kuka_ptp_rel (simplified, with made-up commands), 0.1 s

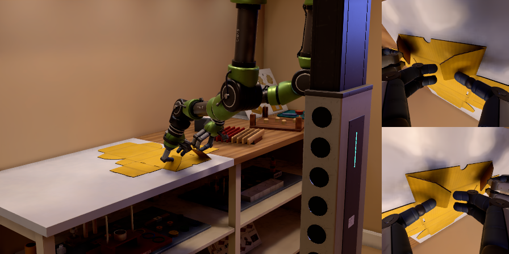R joints -17 -3 84 -20 -61 -63, 511 -72 42, 37 49 -79, -18 87 46, 28, tips 0 -24 130, 12 21 131, -12 21 131. L joints -19 -2 82 -20 -61 -63, 514 55 41, 36 -51 -79, 22 86 -45, 29, tips 0 24 130, 12 -21 130, -12 -21 130. Torso joints 779. Base. Camera -718 1454 563, 62 -75 -21, -77 -63 -1

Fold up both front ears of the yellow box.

R: PTP_REL {A1 -1.03, A2 -1.31, A3 0.40, A4 -4.49, A5 2.09, A6 4.47}
R: GRIP(27.8)
L: PTP_REL {A1 -0.89, A2 -1.33, A3 0.43, A4 -4.10, A5 1.98, A6 4.20}
L: GRIP(27.9)
